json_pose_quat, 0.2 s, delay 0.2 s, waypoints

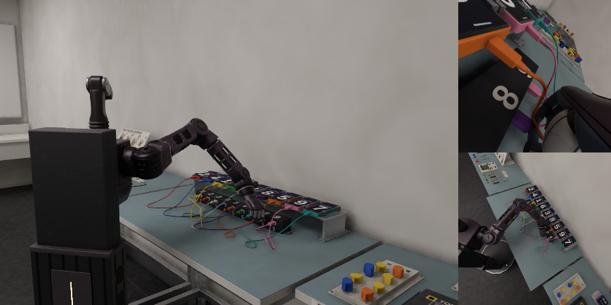R 337 -511 29, 0 0 -100, -71 -70 0, 0, tips 13 31 90, 16 44 92, 6 37 54, -8 34 49, -18 34 44. Base. Camera -1143 -647 569, 97 16 -17, 17 -99 1
{"arm": {"position": [0.337, -0.511, 0.029], "rotation": [0.001, -0.922, 0.386, 0.002], "gripper": 0.000, "thumb": [0.013, 0.031, 0.090], "index": [0.016, 0.044, 0.092], "middle": [0.006, 0.037, 0.054], "ring": [-0.008, 0.034, 0.049], "little": [-0.018, 0.034, 0.044]}, "base": [0.000, 0.000, 0.000]}

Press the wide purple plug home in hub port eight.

{"arm": {"position": [0.343, -0.518, 0.030], "rotation": [0.002, -0.929, 0.369, -0.003], "thumb": [0.016, 0.045, 0.083], "index": [0.019, 0.030, 0.083], "little": [-0.018, 0.034, 0.043]}, "base": [0.000, 0.000, -0.001]}
